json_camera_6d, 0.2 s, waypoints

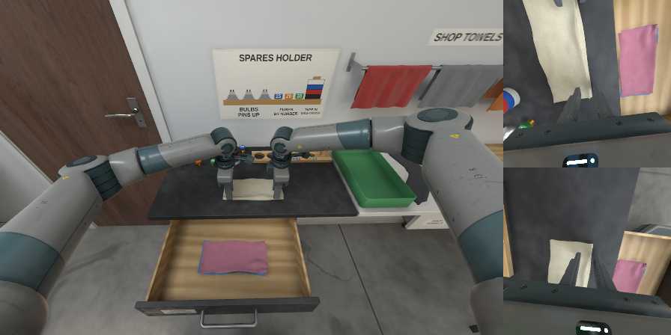R 99 99 778, 0 70 71, 0 71 -70, 31. L -88 102 776, 0 70 71, -1 71 -70, 31. Base. Head 0 42. Camera 1434, 0 -74 -67
{"right": {"position": [0.099, 0.099, 0.778], "rotation": [1.000, 0.000, 0.001, 0.001, 0.713, -0.702], "gripper": 0.031}, "left": {"position": [-0.088, 0.102, 0.776], "rotation": [1.000, 0.003, -0.004, -0.005, 0.714, -0.700], "gripper": 0.031}, "base": [0.000, 0.000, 0.000], "head": [0.002, 0.734]}

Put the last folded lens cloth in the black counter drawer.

{"right": {"position": [0.099, 0.104, 0.782], "rotation": [1.000, -0.001, 0.001, 0.001, 0.713, -0.702], "gripper": 0.031}, "left": {"position": [-0.088, 0.105, 0.780], "rotation": [1.000, 0.003, -0.004, -0.005, 0.714, -0.700], "gripper": 0.031}, "base": [0.000, 0.000, 0.000], "head": [0.001, 0.734]}
